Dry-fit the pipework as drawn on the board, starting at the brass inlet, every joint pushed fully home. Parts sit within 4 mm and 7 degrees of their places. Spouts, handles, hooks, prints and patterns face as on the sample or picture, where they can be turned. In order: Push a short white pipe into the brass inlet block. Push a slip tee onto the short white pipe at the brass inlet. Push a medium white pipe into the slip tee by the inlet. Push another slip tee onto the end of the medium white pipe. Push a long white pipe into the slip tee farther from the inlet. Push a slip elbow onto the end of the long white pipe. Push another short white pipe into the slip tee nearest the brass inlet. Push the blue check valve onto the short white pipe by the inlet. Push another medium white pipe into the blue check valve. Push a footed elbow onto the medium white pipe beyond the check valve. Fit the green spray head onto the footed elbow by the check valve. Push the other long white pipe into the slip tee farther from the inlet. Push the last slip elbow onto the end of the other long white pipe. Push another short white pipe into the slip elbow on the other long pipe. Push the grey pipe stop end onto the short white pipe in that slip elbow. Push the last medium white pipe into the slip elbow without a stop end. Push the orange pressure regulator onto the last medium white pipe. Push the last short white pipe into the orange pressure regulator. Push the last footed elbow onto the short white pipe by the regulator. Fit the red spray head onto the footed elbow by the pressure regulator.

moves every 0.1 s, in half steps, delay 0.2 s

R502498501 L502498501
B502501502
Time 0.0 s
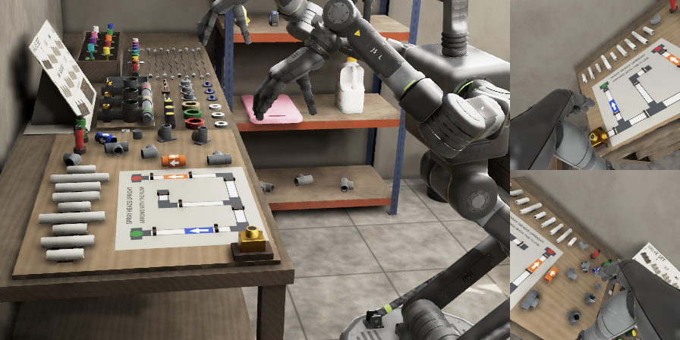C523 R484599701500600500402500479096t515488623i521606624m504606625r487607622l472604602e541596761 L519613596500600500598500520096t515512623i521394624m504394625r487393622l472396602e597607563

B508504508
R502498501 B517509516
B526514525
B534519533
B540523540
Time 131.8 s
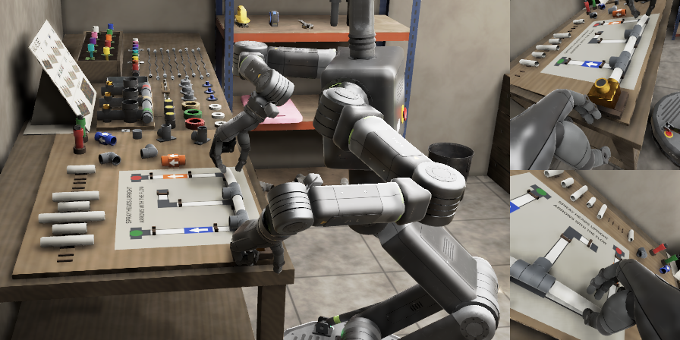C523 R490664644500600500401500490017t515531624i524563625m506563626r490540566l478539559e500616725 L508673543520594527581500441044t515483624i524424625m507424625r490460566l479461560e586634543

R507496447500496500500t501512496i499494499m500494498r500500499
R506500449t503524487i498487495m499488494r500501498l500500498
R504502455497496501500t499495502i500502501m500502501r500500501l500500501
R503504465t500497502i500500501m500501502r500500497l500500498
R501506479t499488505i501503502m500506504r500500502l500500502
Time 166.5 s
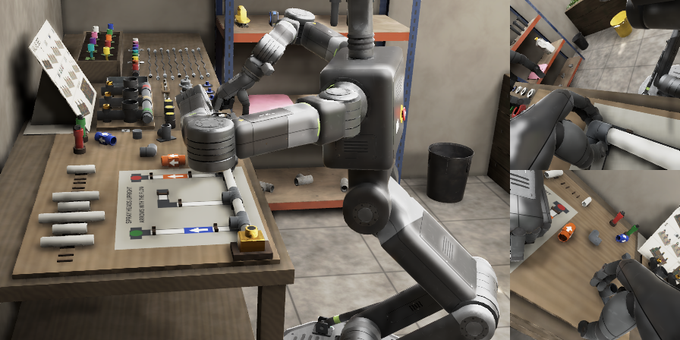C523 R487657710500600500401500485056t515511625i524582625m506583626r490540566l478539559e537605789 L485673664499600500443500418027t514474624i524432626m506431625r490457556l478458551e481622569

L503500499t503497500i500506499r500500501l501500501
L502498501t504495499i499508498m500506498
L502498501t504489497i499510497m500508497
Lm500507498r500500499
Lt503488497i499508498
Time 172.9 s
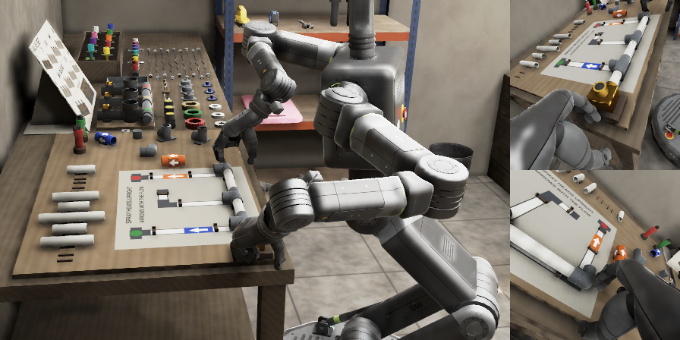C523 R493671671500600501401500486056t515511625i520582625m506583626r490540566l478539559e506609752 L508673545520594527581500442045t515485624i522428625m507422625r490460566l478461559e588631544

R506500485498496499500i505500501 Li504488501
R506500483i506500501 L503502510i505486502
R506500483 Li505485502
R506500483i507500501 Li505484502
R506500483i508499500 Li506482501
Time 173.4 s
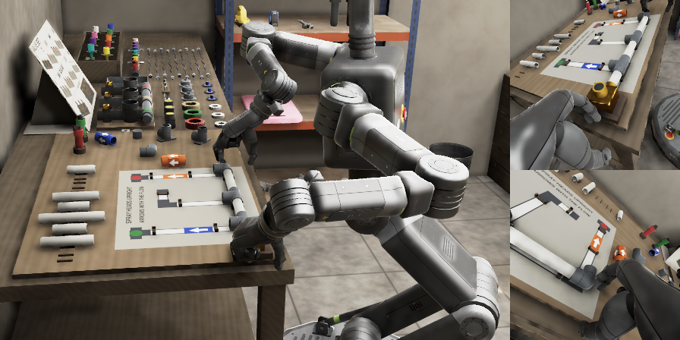C523 R493671670499600501401500488057t515511625i519583625m506583626r490540566l478539559e505609750 L508673545519594527581500442045t515485624i522429624m507422625r490460566l478461559e588631544

R507500481i509498500 Li506481501
Li506480501
R509500482i510497500 Li507479501
R509498482i510496500 Li507478500
R510498480i510495500 Li507478500
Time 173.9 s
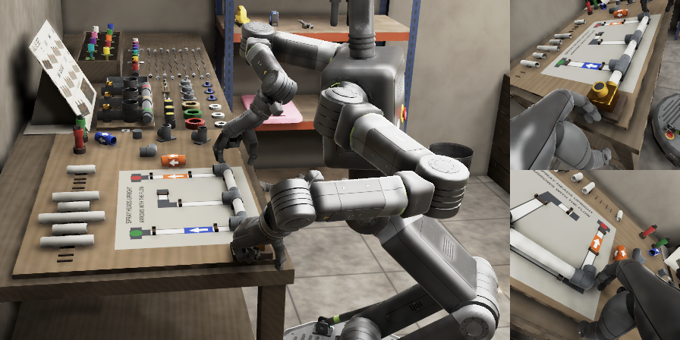C523 R493671669499600502401500489058t515511625i519584625m506583626r490540566l478539559e505609749 L509673545519594527582500442045t515485624i523427625m507422625r490460566l478461559e588631544

R508498479i510495500 Li507477500
R508500479i510494500 Li507476499
R508500478 L500504517i507475499
R510502474i511494500 L501504520i508474499
R512502473 Li508473499
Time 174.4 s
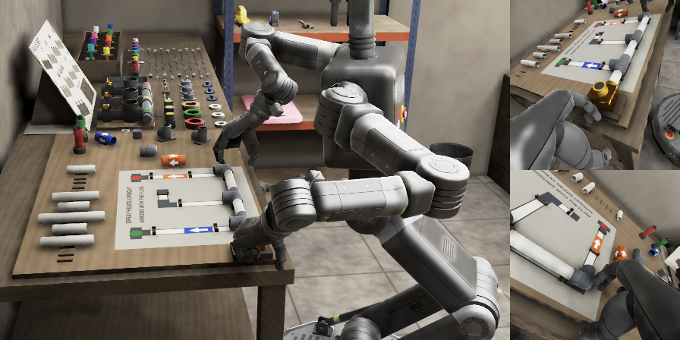C523 R493671668499600502401500490057t515511625i520583625m506583626r490540566l478539559e505609747 L509673545519594527582500442045t515485624i523427625m507422625r490460566l478461559e588631544

R512504479i511495500 Li508471499
R512506479i512495500
R511506481 L502506518i509469498
R512506492 L500506511i509468498
R511506506i513494500 L499506504e493508497
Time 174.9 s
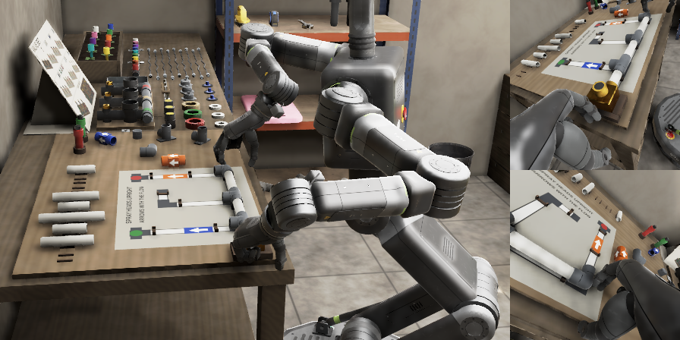C523 R493671668498600502400499491057t515511625i521583625m506583626r490540566l478539559e504609746 L509673545519594527582500443045t515485624i523427625m507422625r490460566l478461559e588631544

R506506517i513493500 L500506496i509469497
R503506520 L497504490i508470496
R502504518 L494502493i505474496
R500500511 L492498499i504479497
Ri500498500 Li502485498
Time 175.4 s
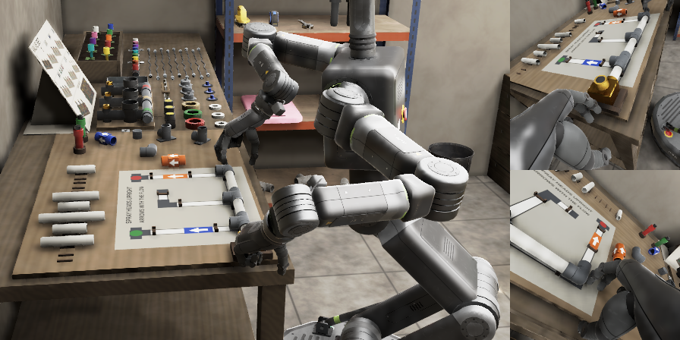C523 R494671672499600501401499488055t515511625i533580625m506583626r490540566l478539559e506610752 L510674542520594528581500442052t515485624i529413625m507422625r490460566l478461559e587632543

Ri498500500 Li500489498
R499500504i497502500 Li499492499
Ri495503500 L497498507500500500500i498495499
Ri494504500 Li499497500
Ri495503500 Li499500500
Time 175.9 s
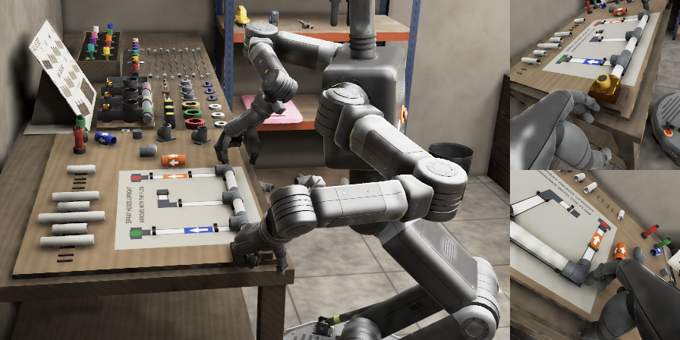C523 R494671672500600500401500485054t515511625i531578625m506583626r490540566l478539559e507610754 L509673541520594527581500441054t515485624i527409625m507422625r490460566l478461559e587632543

Ri495502500 Li499502500
Li499504500
Li499506500
Li499508500
Li499508500
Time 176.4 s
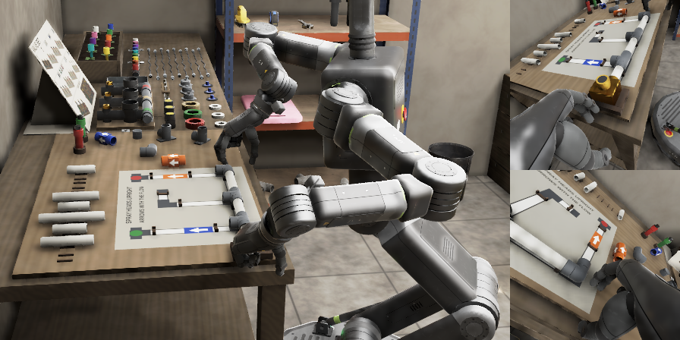C523 R494672673500600500401500485056t515511625i524582625m506583626r490540566l478539559e507610754 L509674542520594528581500441053t515485624i525412625m507422625r490460566l478461559e586632543

Le501484498
Re500492496 Li500503500e501456496
Le498438493
Le496436494
Le491438495
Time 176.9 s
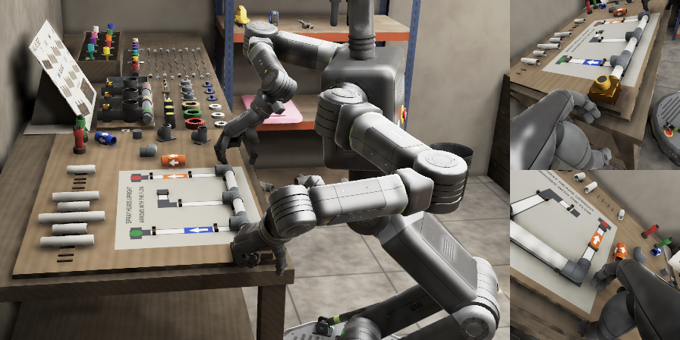C523 R494672672500600500401500485056t515511625i523582625m506583626r490540566l478539559e507610754 L509674542520594528581500441048t515485624i524421626m507422625r490460566l478461559e587628543

Le487442495
Le486444497
Le483442500
R499496502 L499496504e483450500
R499490502 L499490504e491476501
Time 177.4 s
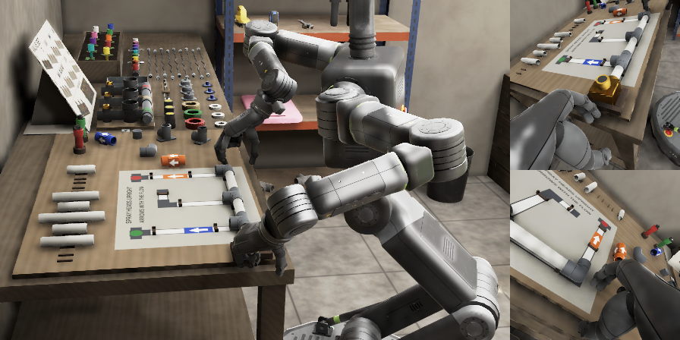C523 R494672672500600500401500485056t515511625i523582625m506583626r490540566l478539559e507609754 L509674542520594528581500441048t515485624i524421626m507422625r490460566l478461559e585612542

R501480503 L499480502e504498501
R506466502 L506464500
R518456496 L518456496
R550460487 L550464487
R574472479 L574478479
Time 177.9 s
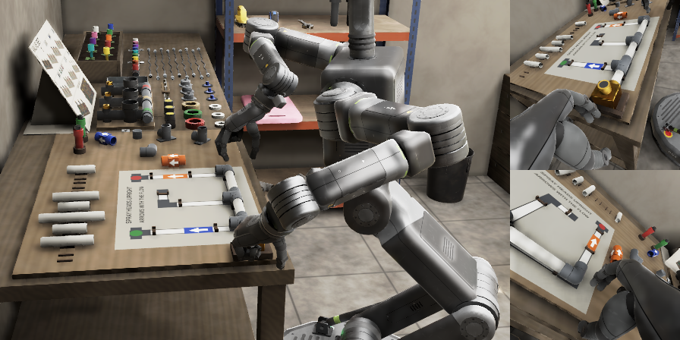C523 R495666672500600500401500485056t515511625i523582625m506583626r490540566l478539559e508607754 L510669541520594528581500441048t515485624i524421626m507422625r490460566l478461559e584605542

R579482478 L579488478
R569486481e487480444 L571492482e529478526
R557490485e491480450 L561492484e497418525
R533494493 L552492487e456372522
L545492487e440382518
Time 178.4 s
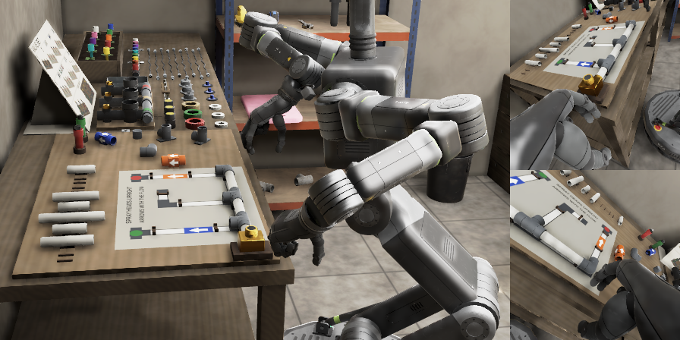C523 R512660667500600500401500485056t515511625i523582625m506583626r490540566l478539559e505601744 L527664536520594528581501441048t515485624i524421626m507422625r490460566l478461559e594602549

R499500504 L539494487e455432511
L524496492e482476504
hold
hold
hold
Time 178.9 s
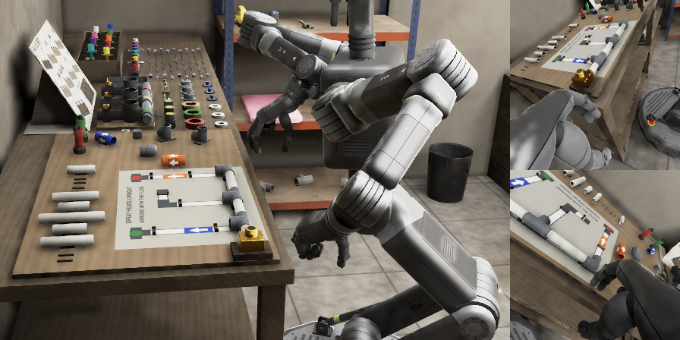C523 R515660666500600500401500485056t515511625i523582625m506583626r490540566l478539559e504600740 L537663533520594528581500441048t515485624i524421626m507422625r490460566l478461559e586580554

hold
hold
hold
L499498502 B500502506
B500507518
B501511529
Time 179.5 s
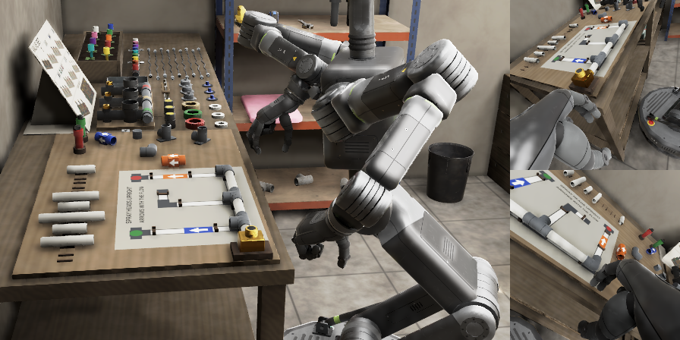C523 R515660666500600500401500485056t515511625i523582625m506583626r490540566l478539559e504600740 L537663533520594528581500441048t515485624i524421626m507422625r490460566l478461559e586580554

B501510528
B501506516
B500502505
B500500501
B500501503
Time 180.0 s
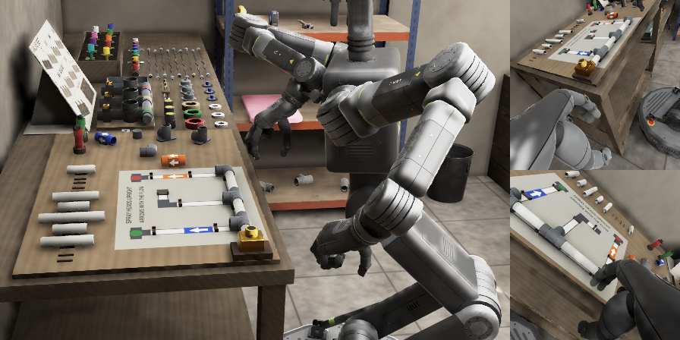C523 R514660657500600501402500478056t515511625i523582625m506583626r490540566l478539559e498600731 L545664526518594530585500447048t515485624i524421626m507422625r490460566l478461559e593580551

B500502505
B500503507
B500503508
B501504510
B501504511
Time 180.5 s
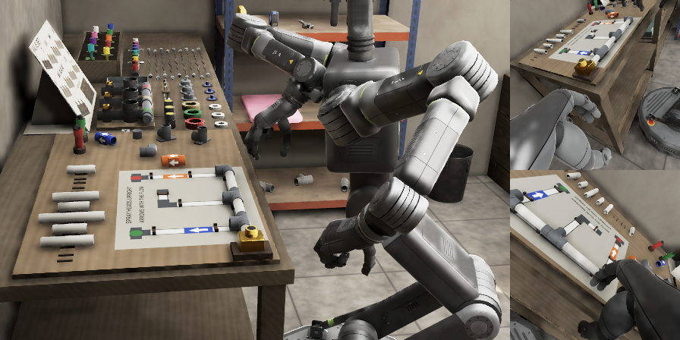C523 R514660657500600500403500477056t515511625i523582625m506583626r490540566l478539559e497600729 L547663526518594529586500448048t515485624i524421626m507422625r490460566l478461559e594580550

B500504513
B500505514
B500506515
B501506515
B501506516
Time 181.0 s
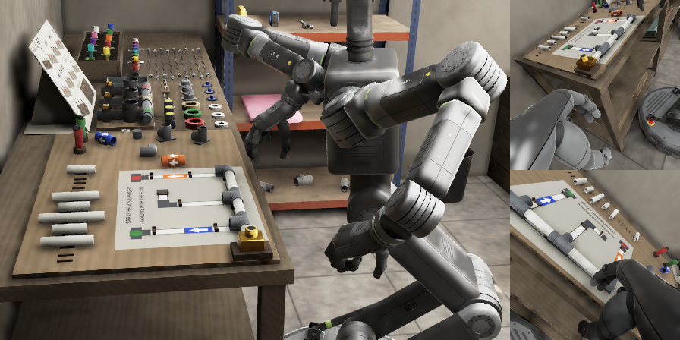C523 R513660652500600500404500473056t515511625i523582625m506583626r490540566l478539559e493600724 L552663523516594530588500452048t515485624i524421626m507422625r490460566l478461559e598580549

B501506517
B500506518
B500506518
B501507518
B501507518
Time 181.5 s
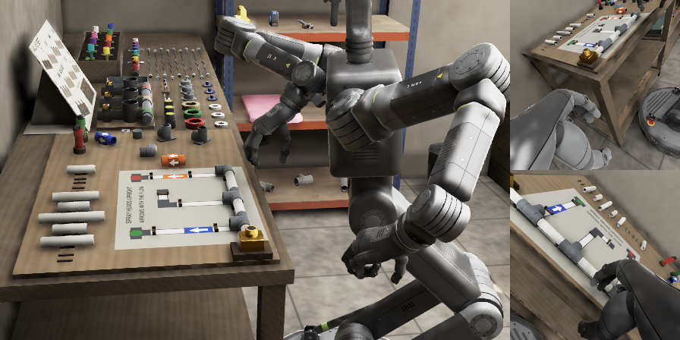C523 R513660645500600500406500467056t515511625i523582625m506583626r490540566l478539559e489600716 L559663518515594531590500457048t515485624i524421626m507422625r490460566l478461559e604580548

B501507518
B500507518
B500507518
B500507518
B501506517
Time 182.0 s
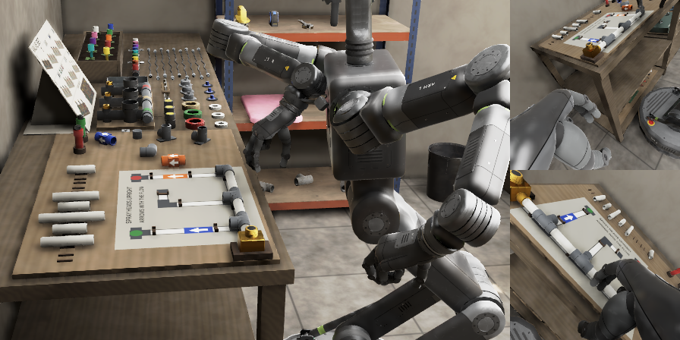C523 R513660638500600500408500461056t515511625i523582625m506583626r490540566l478539559e484600707 L568663514512594532593500463048t515485624i524421626m507422625r490460566l478461559e610580547

B501506516
B501505515
B500505515
B500505514
B500505513
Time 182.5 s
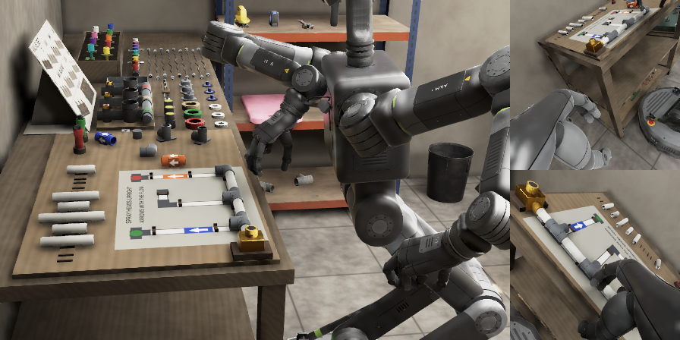C523 R514660631500600500411500455056t515511625i523582625m506583626r490540566l478539559e481600698 L576663511511594533595500469048t515485624i524421626m507422625r490460566l478461559e616580546

B501504511
B501504509
B500503508
B500503507
B500502505
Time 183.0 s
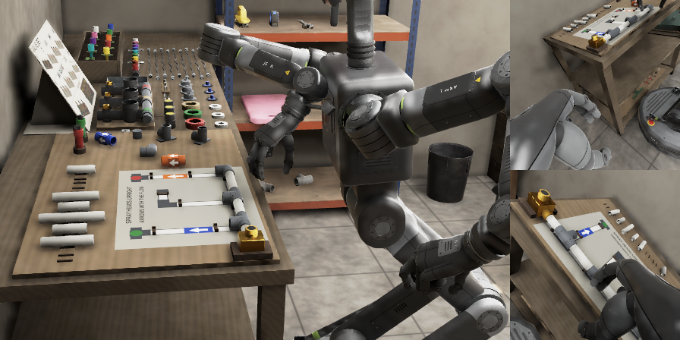C523 R515660626500600500413500451056t515511625i523582625m506583626r490540566l478539559e479600692 L582663509509594533596500473048t515485624i524421626m507422625r490460566l478461559e620580546

B500501504
hold
hold
hold
hold
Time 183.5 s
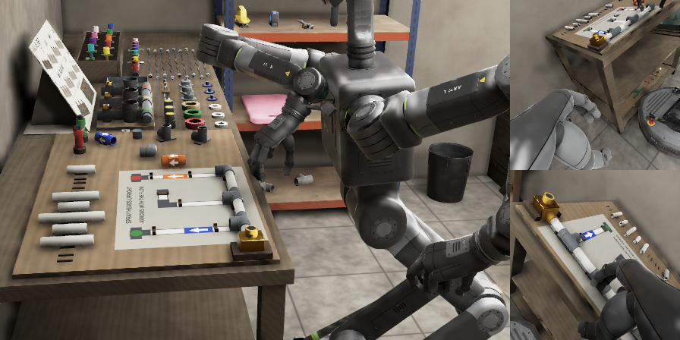C523 R515660624500600500414500450056t515511625i523582625m506583626r490540566l478539559e478600689 L585664508508594533597500475048t515485624i524421626m507422625r490460566l478461559e622580546

hold
hold
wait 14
Re505482498
Re518446498
Re529420498
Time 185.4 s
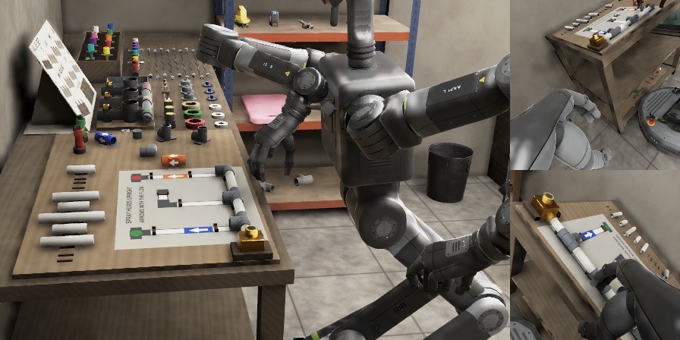C523 R515660624500600500414500450056t515511625i523582625m506583626r490540566l478539559e478600689 L585663509508594533597500475048t515485624i524421626m507422625r490460566l478461559e622580546

Re537410497
Re544408495
Re551410494
Re557418491
Re560424488
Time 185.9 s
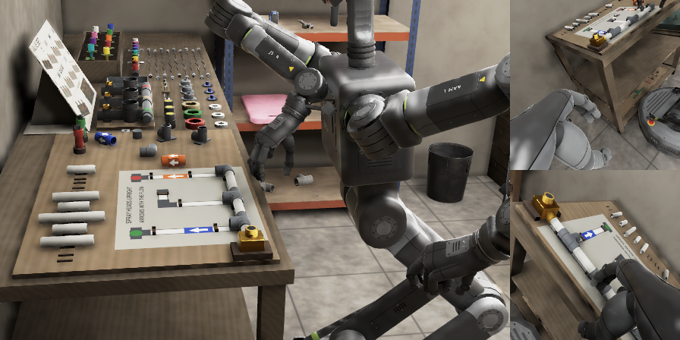C523 R515660624500600500413500450056t515511625i523582625m506583626r490540566l478539559e485581689 L585663509508594533597500475048t515485624i524421626m507422625r490460566l478461559e622580546

Re565426486
Re573428482
Re575436481
Re580442481
Re583448478
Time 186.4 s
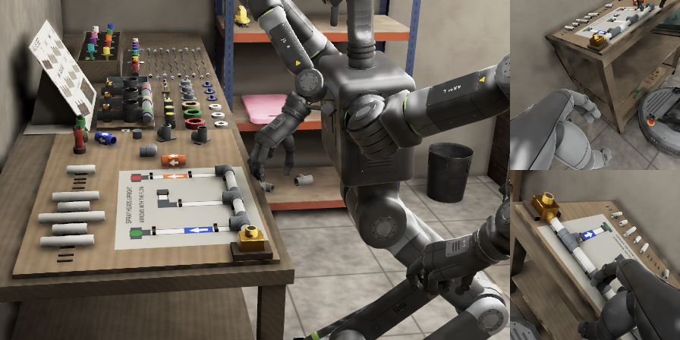C523 R515660625500600500413500450056t515511625i523582625m506583626r490540566l478539559e501561687 L585663509509594533597500475048t515485624i524421626m507422625r490460566l478461559e622580546

Re582456475
Re554472482
hold
hold
hold
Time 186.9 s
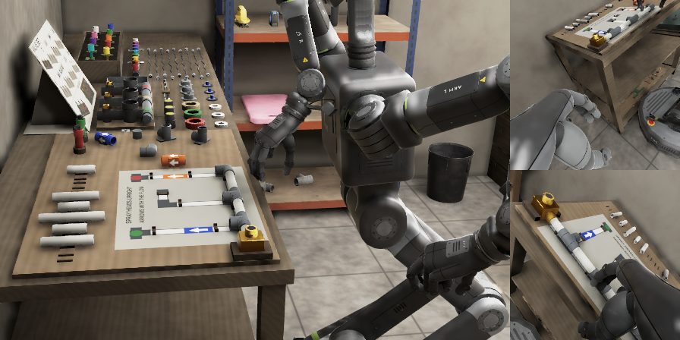C523 R515660624500600500413500450056t515511625i523582625m506583626r490540566l478539559e520549682 L585663508508594533597500475048t515485624i524421626m507422625r490460566l478461559e622580546

B500500503
B500501512
B500503526
B500504539
B500505550
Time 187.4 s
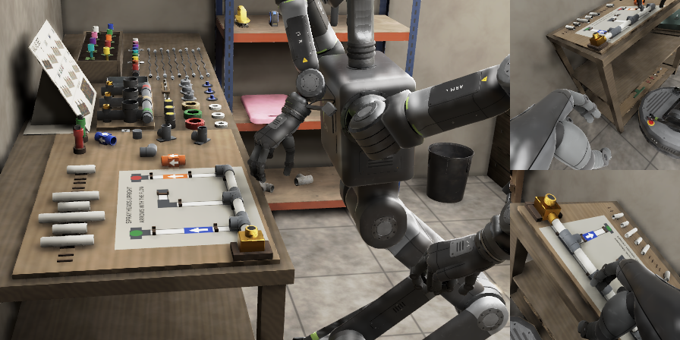C523 R515660623500600500415500448056t515511625i523582625m506583626r490540566l478539559e520549681 L587663509508594533597500477048t515485624i524421626m507422625r490460566l478461559e623580546

B500506559
B501506567
B501507574
B500507578
B500508580
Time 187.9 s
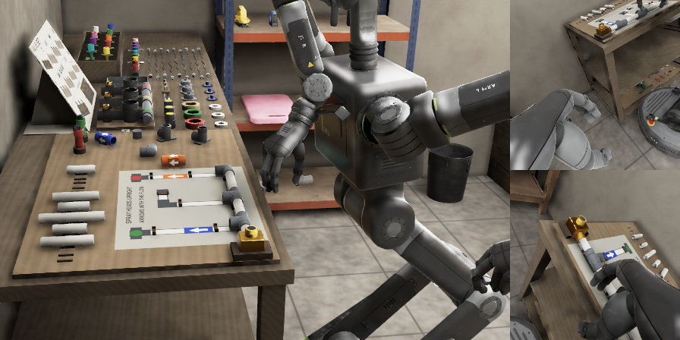C523 R522660609500600500427500432056t515511625i523582625m506583626r490540566l478539559e514549668 L616664512501594534600500497048t515485624i524421626m507422625r490460566l478461559e641580555

B500508579
B500508577
B500507572
B500506565
B500505556
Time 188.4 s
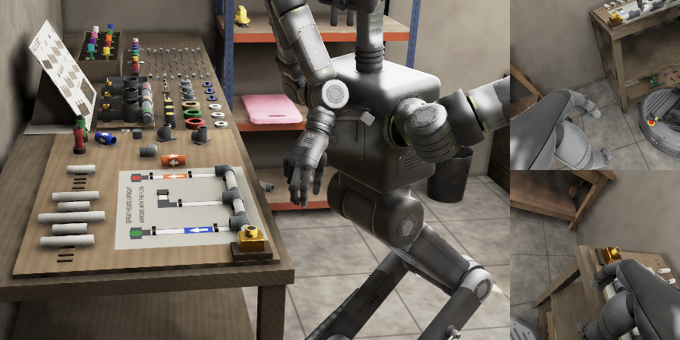C523 R535660593500600500449500414056t515511625i523582625m506583626r490540566l478539559e511549648 L652664526491594533597500526048t515485624i524421626m507422625r490460566l478461559e665580575

B500504545
B500503534
B500502521
hold
hold
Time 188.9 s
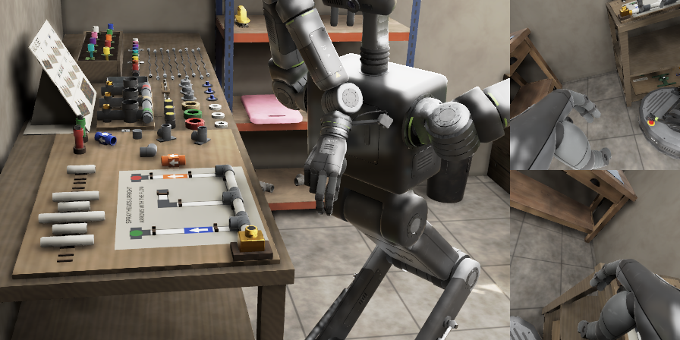C523 R544660585500600500464500407056t515511625i523582625m506583626r490540566l478539559e512549634 L672663539486594531591500542048t515485624i524421626m507422625r490460566l478461559e677580591

hold
hold
hold
hold
B502504494
B508514479
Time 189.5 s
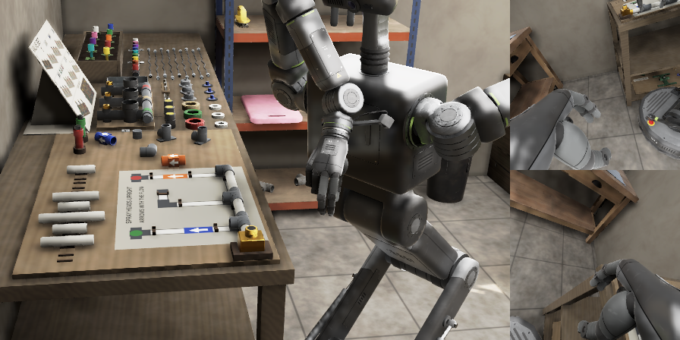C523 R545660585500600500465500406056t515511625i523582625m506583626r490540566l478539559e512549633 L672663540486594531591500542048t515485624i524421626m507422625r490460566l478461559e678580592

B516525460
B522533448
B523534448
B518527459
B509515477
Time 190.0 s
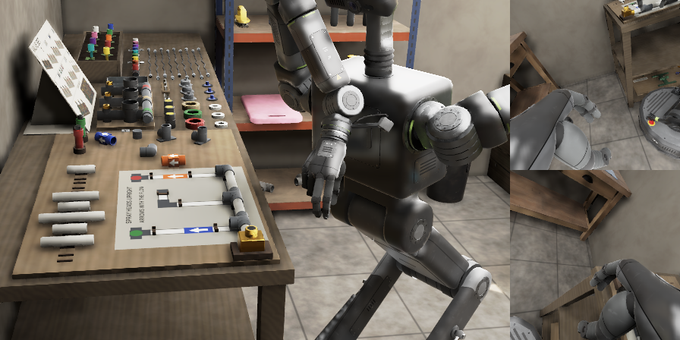C523 R542660579500600500456500410056t515511625i523582625m506583626r490540566l478539559e514549628 L664663521488594532594500533048t515485624i524421626m507422625r490460566l478461559e675580572

hold
hold
hold
hold
hold
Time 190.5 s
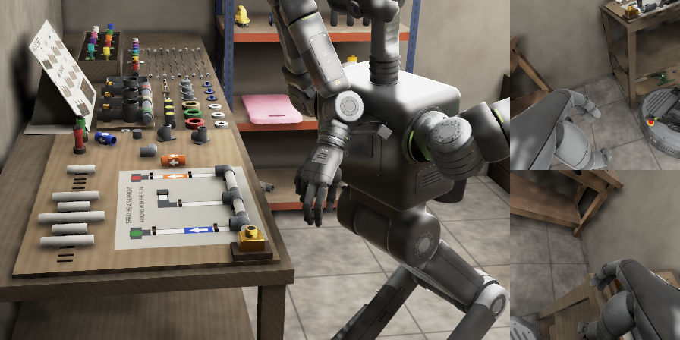C523 R539660573500600500449500414056t515511625i523582625m506583626r490540566l478539559e515549625 L656663506491594533597500526048t515485624i524421626m507422625r490460566l478461559e671579557

hold
hold
hold
hold
hold
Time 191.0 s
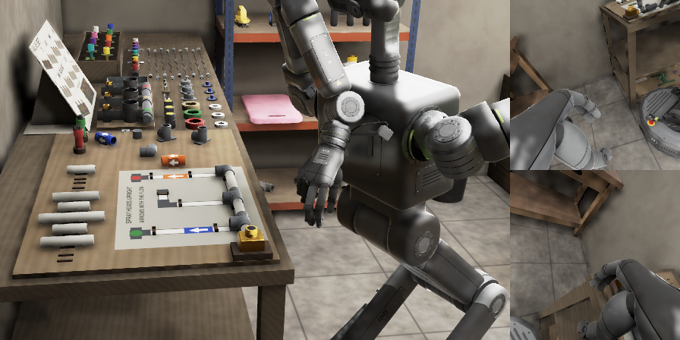C523 R539660572500600501449500414056t515511625i523582625m506583626r490540566l478539559e515549625 L656664505491594533597500526048t515485624i524421626m507422625r490460566l478461559e671580556

R493496497m500499500e490502503 L491500495500502500500t500502500i500498500m500498500
R484490498500498500500e471506508 L485500488498504499500e508516496
R465484497500496500500e437514521 L468502477496508499500e517530496
R443480498500494500500e405526533 L451504467494514498500e521546489
R419482495502490501500e376548548 L431506455494520498500e523560472
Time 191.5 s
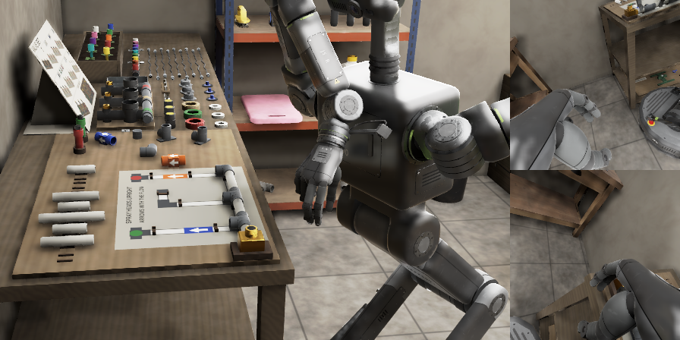C523 R538659572500600500450500414056t515511625i523582625m506582626r490540566l478539559e512549626 L656664504492594533597500524051t515486624i524420626m507420625r490460566l478461559e671581556

R400488493501488503500e370562563 L420504447492524499500e522570459
R388494492501486503500e394558573 L410504445490528498500e513572447
R387496494500486504500e428540578 L406500450489532500500e500552436
R387496494500486504500e451528574 L403496457489534500500
R386498496500484504500e464526568 L402492466489534500500
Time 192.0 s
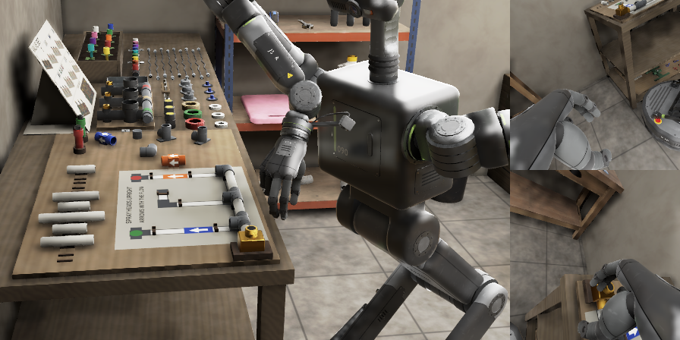C523 R517656571499600501458501409056t515511625i523582625m506582626r490540566l478539559e483561640 L639665493498596528600500506052t515487624i524420626m507420625r490460566l478461559e676595548

R384500495501484503500e466530562 L400488476489536500500
R384500497501484503500e456550560 L399486486490536503500
R386498498500486504500e449570558 L399482496492538504500
R385500500500486504500 L400480505492538504500
R384500502500484504500 L403476515492538504500
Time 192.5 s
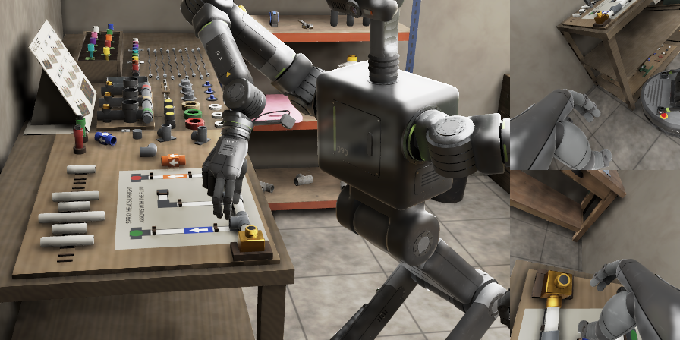C523 R488655569496600502470501405056t515511625i523582625m506582626r490540566l478539559e472571658 L614664484505598518597500475052t515487624i524420626m507420625r490460566l478461559e671600530

R386498502500482504500 L405476525492536504500
R389498506500482504500 L406476533492536505500
R388498507500484504500 L408474540493536506500
R388498509499484504500 L412474548493536506500
R387500511498482506500 L413474555496534505500
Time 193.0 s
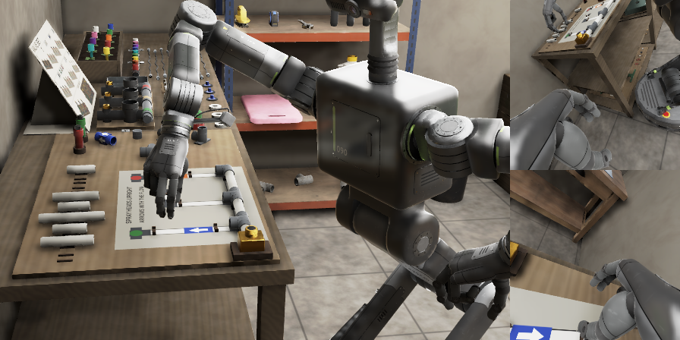C523 R458655570493600502484501401056t515511625i523582625m506582626r490540566l478539559e464585668 L589658488507599509583500444052t515487624i524420626m507420625r490460566l478461559e662606515

R388500514500482506500e483546494 L415476562496532505500
R387500516500482506500e485542484 L415476569495530507500
R389500516500482504500e486542474 L420478572495530507500
R390508519500482504500e487544465 L422480578495528507500
R396516517498482506500 L423482580497526507500
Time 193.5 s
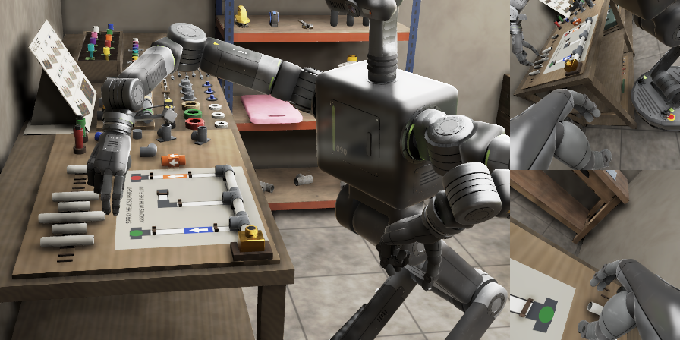C523 R429655572490599500498500400056t515511625i523582625m506582626r490540566l478539559e459598668 L566652502504600503562500422052t515487624i524420626m507420625r490460566l478461559e649615501

R404528518498484506500 L424484583497524507500
R428542516500488504500 L426488590497524507500
R453546510 L430490591497522509500
R478536507499496502500 L433494594497522509500
R492520505499498502500 L432498596497520509500
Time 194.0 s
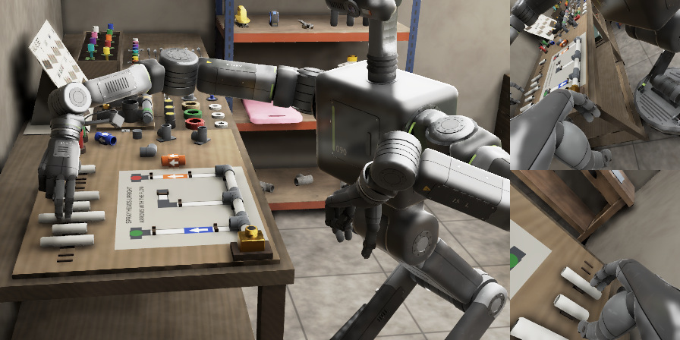C523 R404662576488599498513500401056t515511625i523582625m506582626r490540566l478539559e456610657 L545649523498600499542500409052t515487624i524420626m507420625r490460566l478461559e625625489

R499506502 L431502598499518508500
L436508598499516508500e382514503
L438514598498514510500e387512511
L438518598498512510500e390514521
L440526599500512511500e393518530
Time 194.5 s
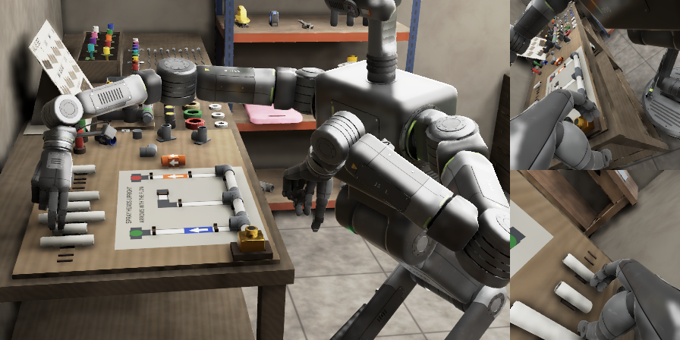C523 R401668577487599498515500401056t515511625i523582625m506582626r490540566l478539559e456614654 L527649547491600497525500403052t515487624i524420626m507420625r490460566l478461559e594631486

R502498501 L443538596500510511500
L448552587498506510500
R502496501 L456562578499504508500
L472566553500502506500
L485566529500500504500
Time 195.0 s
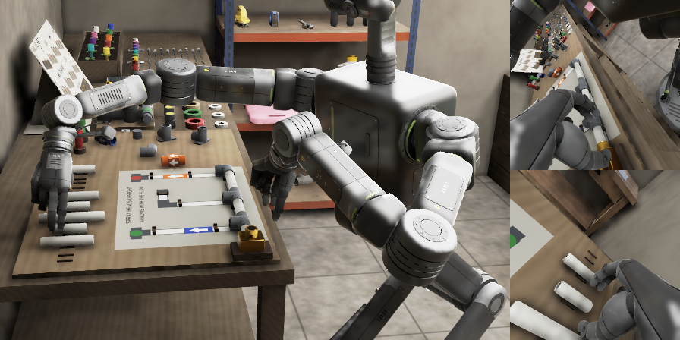C523 R401668577487599498514500401056t515511625i523582625m506582626r490540566l478539559e456614654 L511658572483598497516500401052t515487624i524420626m507420625r490460566l478461559e567636494

L495548507
L502530501
hold
L503502499
hold
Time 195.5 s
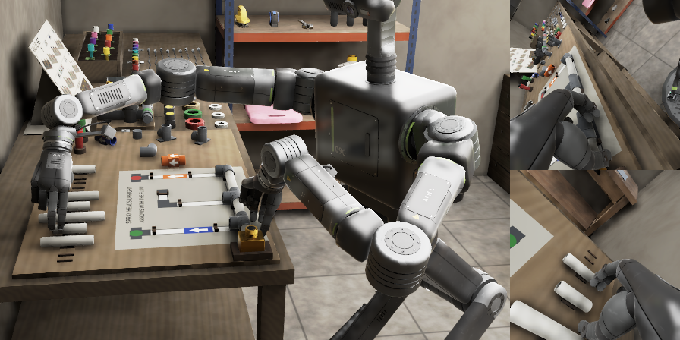C523 R401668577487599498514500401056t515511625i523582625m506582626r490540566l478539559e456614655 L507671580480598497515500401052t515487624i524420626m507420625r490460566l478461559e562645499

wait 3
R504496500 L504498500
R507496498 L507498498
hold
R504496500
R504496501
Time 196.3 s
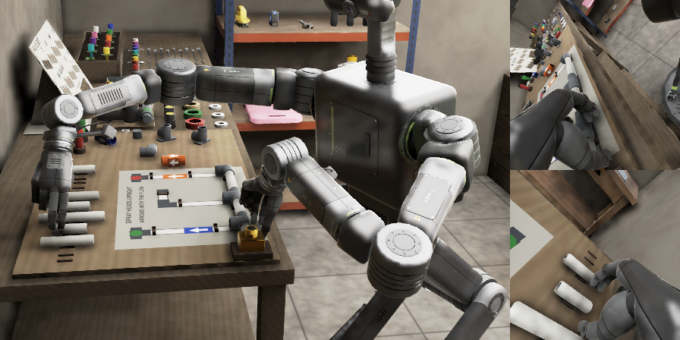C523 R401668577487599498515500401056t515511625i523582625m506582626r490540566l478539559e456614655 L507672580480598497515500401052t515487624i524420626m507420625r490460566l478461559e563645498

hold
Rt500503500i500497500m500496500
R502504501t500508500i500492500m500491500
R502512501t500512500i500488500m500487500
R502522501t500511500i500488500m500487500
